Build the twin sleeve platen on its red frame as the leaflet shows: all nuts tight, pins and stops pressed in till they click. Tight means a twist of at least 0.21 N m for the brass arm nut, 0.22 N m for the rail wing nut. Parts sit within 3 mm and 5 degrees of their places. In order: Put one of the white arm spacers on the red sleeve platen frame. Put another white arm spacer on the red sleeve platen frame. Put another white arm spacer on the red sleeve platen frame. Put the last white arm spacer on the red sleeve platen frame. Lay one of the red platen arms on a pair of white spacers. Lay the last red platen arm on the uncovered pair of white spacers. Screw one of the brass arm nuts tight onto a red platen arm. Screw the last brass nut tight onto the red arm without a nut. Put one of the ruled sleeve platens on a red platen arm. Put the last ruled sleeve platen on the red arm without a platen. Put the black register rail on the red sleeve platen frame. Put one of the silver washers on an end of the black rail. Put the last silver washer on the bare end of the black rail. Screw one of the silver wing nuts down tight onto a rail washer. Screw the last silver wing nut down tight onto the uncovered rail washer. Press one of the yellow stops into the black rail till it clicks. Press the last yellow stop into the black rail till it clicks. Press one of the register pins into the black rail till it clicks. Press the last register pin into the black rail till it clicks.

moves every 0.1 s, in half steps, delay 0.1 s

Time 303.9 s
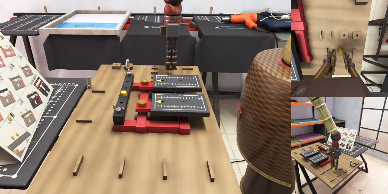C529 R526596495500600500500500600025e570440457

R509502487
hold
hold
hold
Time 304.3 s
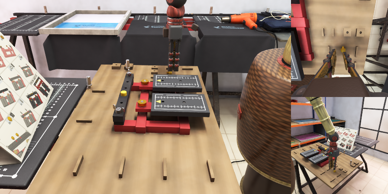C529 R527597493500600500500500600025e571440456

R503504498
R503510498
hold
R501500497
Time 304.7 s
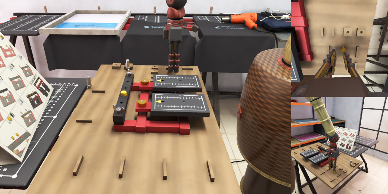C529 R528598493500600500500500600025e570441457

hold
hold
R502498499
R502500499
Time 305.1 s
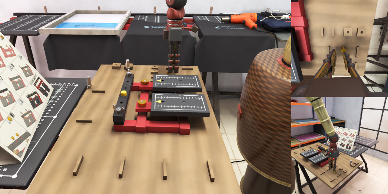C529 R528598493500600500500500600025e570441457

R502502499
R501502497
R501502497
R501502497
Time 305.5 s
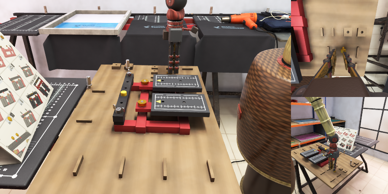C529 R528600493500600500500500600025e569441457

R502502499
R502496499
hold
hold
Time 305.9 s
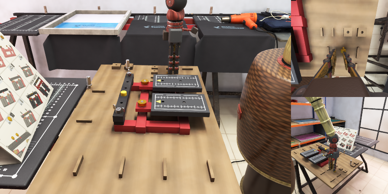C529 R528600493500600500500500600025e569442457

hold
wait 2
R501498497
R501500497
hold
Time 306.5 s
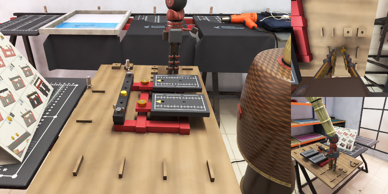C529 R528600493500600500500500600025e569442457

hold
hold
R502500499
hold
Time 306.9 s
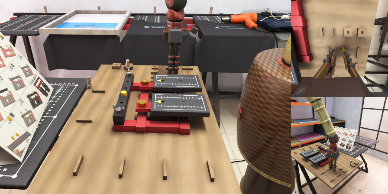C529 R528600493500600500500500600025e569442457

R499500498
R495500496
R492498495
R491498496
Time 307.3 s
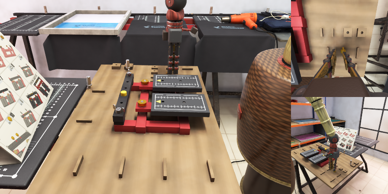C529 R527600493500600500500500600025e569442457

R492498498
R493500497
R493500497
R495500496
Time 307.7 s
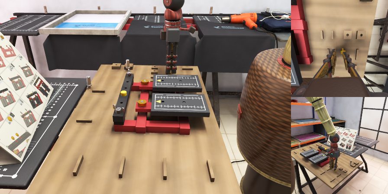C529 R525599493500600500500500600025e568442457

R495498496
R493498497
R492498498
R492498498
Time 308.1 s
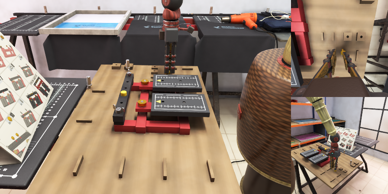C529 R523599493500600500500500600025e567442457

R493498497
R493500497
R493500497
R493500497
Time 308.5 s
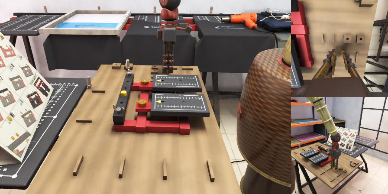C529 R521599493500600500500500600024e566443457

R493502497
R493502497
R495504496
R495504496
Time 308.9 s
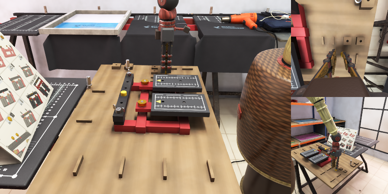C529 R519599493500600500500500600024e565443457

hold
hold
hold
R503498498
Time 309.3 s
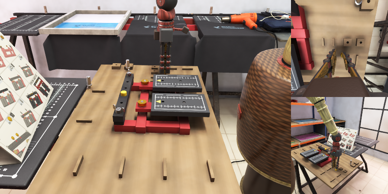C529 R518599493500600500500500600024e565444457

R503496498
R501492497
R501490497
R501484497
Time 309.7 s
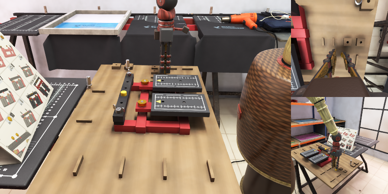C529 R518599493500600500500500600025e565443457

R503478498
R502472499
R502472499
R501482497
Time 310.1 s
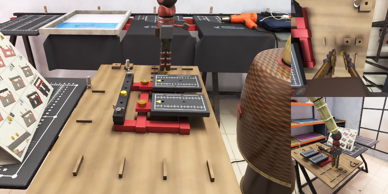C529 R519594493500600500500500600025e567440455

hold
hold
R502496499
hold
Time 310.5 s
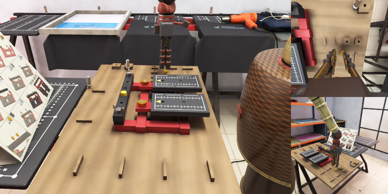C529 R519593493500600500500500600025e567440455

hold
R506496506501502502508
R511498514501504502500
R511504514500504500500
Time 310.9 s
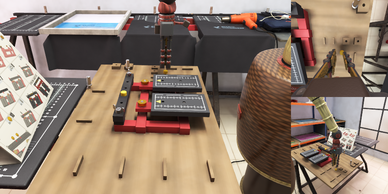C529 R520593495500600500501500600025e568440456

R506508510500504500500
R503506505
hold
hold
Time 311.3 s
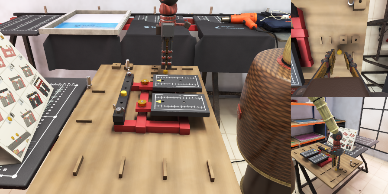C529 R520595496500600500503500600033e568441457

hold
R502504496
R501514497
R501520497
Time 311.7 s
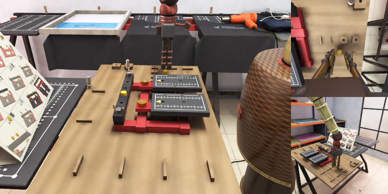C529 R520597496500600500503500600033e567442458

R502522499500500500477
R503518498
R502514496
R501504497
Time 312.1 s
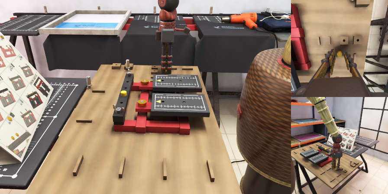C529 R520601496500600500503500600033e565445459

hold
R502496499
hold
hold
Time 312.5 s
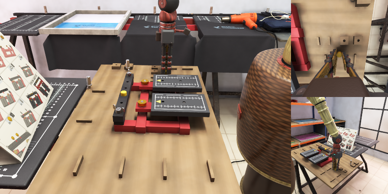C529 R520601496500600500503500600018e565445459

hold
hold
R501480497
R501460497
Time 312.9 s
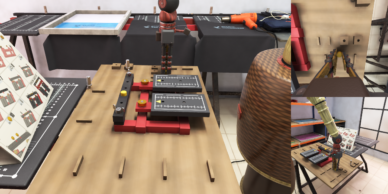C529 R520601496500600500503500600018e565444459

R502432499
R501416494
R488410477
R473418453
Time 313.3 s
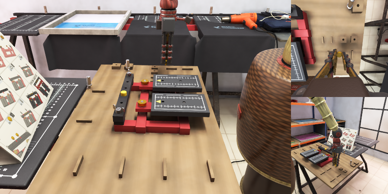C529 R519585494499600500503500600018e572435452

R456442431
R446468416
R442488409
R441494407
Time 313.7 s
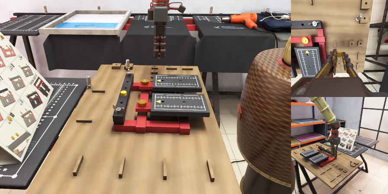C529 R509577478500600501503499600018e570431442

R443496406
R444498408
R444498408
R444498408
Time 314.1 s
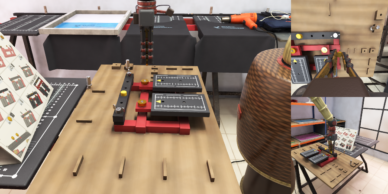C529 R497577459500600501503499600018e564432434

R444498408
R446500411
R452502424
R460504438
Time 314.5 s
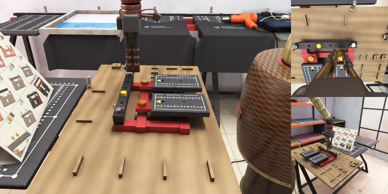C529 R485577441501600501503499600018e558434426

R473508458
R488512477
R496508490
hold
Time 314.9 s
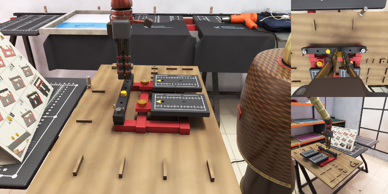C529 R481579435500600500503500600018e555436423

hold
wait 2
R502498503
R502498506
hold
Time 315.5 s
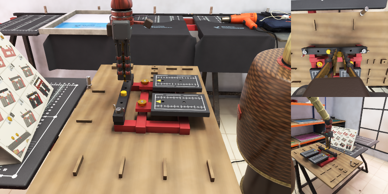C529 R481580435500600500503500600018e555436423

R502498503
hold
hold
R503506501
R503516501
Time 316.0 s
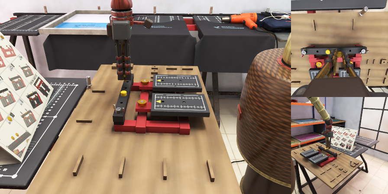C529 R481580435500600500503500600018e554437424

R503524501
R503522501
R504516502
R504510502
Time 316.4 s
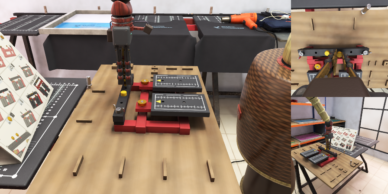C529 R481585435500600500503500600018e552439424

R503506501
R503506501
hold
hold
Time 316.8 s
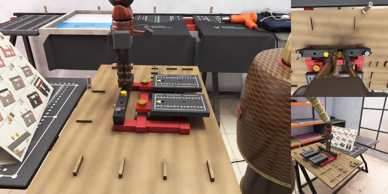C529 R481587435500600500503500600018e551440424

hold
hold
R503498501
hold
hold
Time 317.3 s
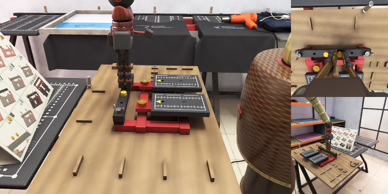C529 R481587435500600500503500600018e551440424

hold
R503502501
R503506501
R504510502
R503510501
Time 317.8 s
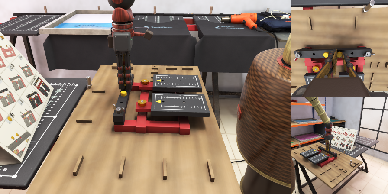C529 R481588435500600500503500600018e550441424

R504516502
R504520502
hold
hold
